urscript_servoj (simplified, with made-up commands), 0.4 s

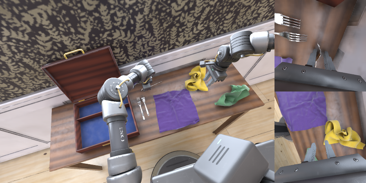R joints 122 40 -124 113 -57 21 79, 494 -249 137, 0 21 -98, 100 -9 -2, 30. L joints 101 0 -126 68 -55 11 71, 657 76 17, 22 0 -98, 98 -1 22, 24. Torso joints 608. Base. Camera 128 145 883, 51 -1 -86, -26 -95 -15
right: servoj([2.1326, 0.6979, -2.1629, 1.9779, -0.9995, 0.3694, 1.3729])
right: rq_move(186)
left: servoj([1.7612, 0.0075, -2.1959, 1.1925, -0.9664, 0.1918, 1.2444])
left: rq_move(198)
set_torso([0.608])
set_base([0.000, 0.000, 0.0000])

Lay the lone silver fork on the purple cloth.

left: servoj([1.7624, 0.0072, -2.1956, 1.1916, -0.9675, 0.1935, 1.2439])
left: rq_move(212)
